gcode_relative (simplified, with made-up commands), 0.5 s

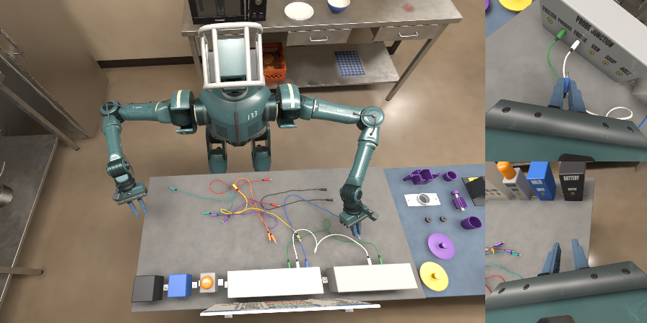R 412 -412 176, 61 19 -77, 29 -96 0, 23. L 531 472 90, 58 25 -77, 42 -91 2, 11. Base. Camera 703 8 1159, -45 1 -89, 6 100 -2

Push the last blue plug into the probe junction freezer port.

T2 G91 G1 X26.9 Y49.1 Z5.5 A0.6 B-0.6 C-20.7 S0.0
